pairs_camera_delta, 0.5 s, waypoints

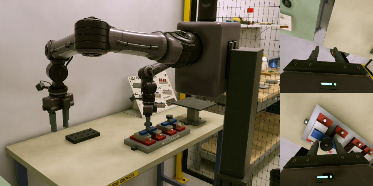R 44 172 1522, -1 97 25, 9 -25 96, 52. L -301 126 1071, -2 97 25, 53 -20 83, 48. Base. Camera 1500, 1 -97 -25

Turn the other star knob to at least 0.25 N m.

R: position x=+1 y=-3 z=+0 rotation rx=+0.9 ry=-61.9 rz=-15.6 | L: position x=+0 y=+0 z=+0 | base forward=+0 left=+0 turn_left=+0.0
